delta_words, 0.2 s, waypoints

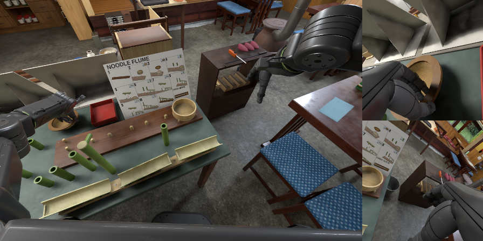R 219 279 333, 0 100 0, 3 0 100, 81, tips 13 -10 103, 18 89 104, 3 90 105, -11 90 102, -24 88 86. L -568 596 461, 0 100 0, 93 0 -37, 12, tips 14 -24 104, 18 -50 106, 3 -46 104, -10 -45 103, -23 -75 92. Base. Camera 630, 0 80 60, 100 0 0

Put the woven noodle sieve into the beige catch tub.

R right 1 near 1 tipaway 0 L right 25 up 102 near 7 cw 10 close 12t500478492i499513495m501503499r501504498l501500500 B500500500
